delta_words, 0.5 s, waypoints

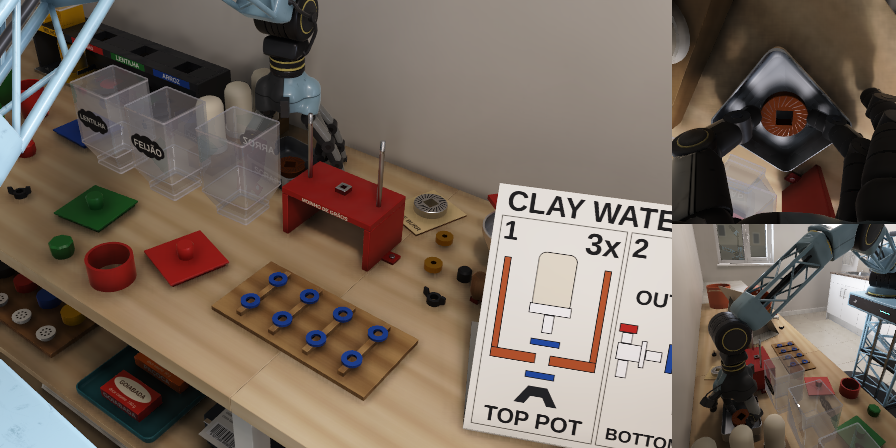R -68 700 1146, 1 100 0, 100 -1 -4, 51, tips 0 -38 175, 30 94 176, 0 37 178, -30 94 177. Camera 728, 1 59 80, 100 -2 0

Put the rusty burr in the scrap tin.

R up 1 tipaway 0 open 8t500494500i500504499m500505500r500504498
